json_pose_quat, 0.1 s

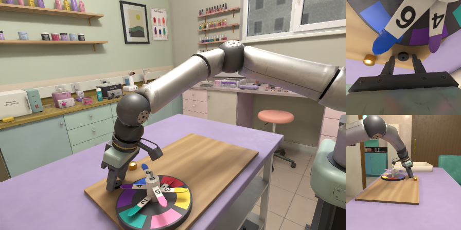R 464 -504 30, 16 -33 -93, 91 42 0, 44. Camera 673 -68 351, -69 -66 -30, -68 73 -6
{"arm": {"position": [0.464, -0.504, 0.030], "rotation": [0.160, 0.527, 0.829, -0.100], "gripper": 0.044}}

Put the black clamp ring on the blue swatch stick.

{"arm": {"position": [0.464, -0.505, 0.029], "rotation": [0.161, 0.527, 0.828, -0.101]}}
